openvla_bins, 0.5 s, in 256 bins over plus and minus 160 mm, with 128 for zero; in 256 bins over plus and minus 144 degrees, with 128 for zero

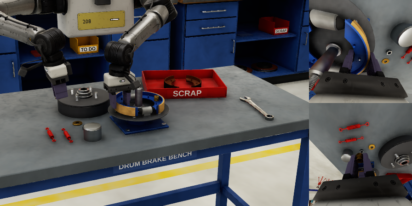R -303 -32 1572, 11 90 41, -41 -34 85, 17. L -117 -1 1649, -1 93 37, -91 14 -38, 36. Base. Camera 682, 1 -93 -36

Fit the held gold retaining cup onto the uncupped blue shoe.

128 128 128 128 128 128 1 128 129 128 128 128 128 0 128 128 128
